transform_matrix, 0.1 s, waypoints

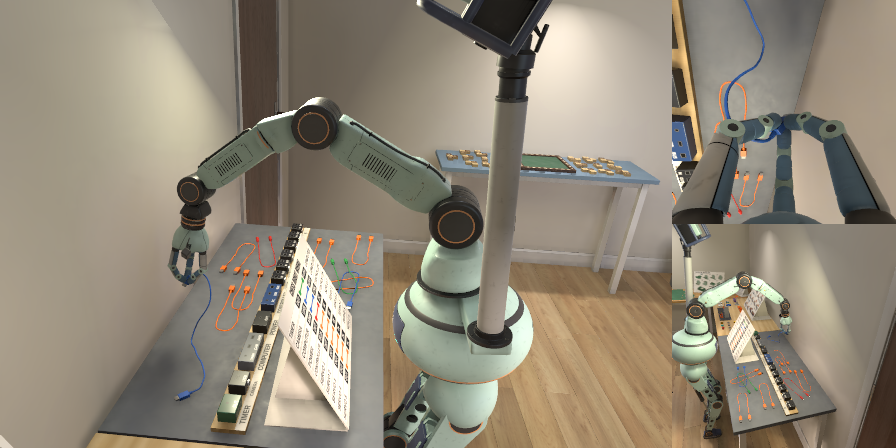R 650 -34 163, 16 6 -98, 94 -32 14, 6, tips 0 -12 146, 8 4 144, -10 6 145. Base. Camera 191 1072 843, 6 -91 -41, -100 -8 4
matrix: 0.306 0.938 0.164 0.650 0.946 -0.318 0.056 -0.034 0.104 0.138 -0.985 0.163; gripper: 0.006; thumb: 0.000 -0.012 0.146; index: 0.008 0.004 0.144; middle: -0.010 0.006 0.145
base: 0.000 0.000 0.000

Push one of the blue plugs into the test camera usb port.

matrix: 0.695 0.717 0.061 0.628 0.717 -0.696 0.015 -0.034 0.053 0.034 -0.998 0.155; gripper: 0.000; thumb: -0.001 -0.007 0.143; index: 0.008 0.003 0.145; middle: -0.004 0.001 0.142
base: 0.000 0.000 -0.001
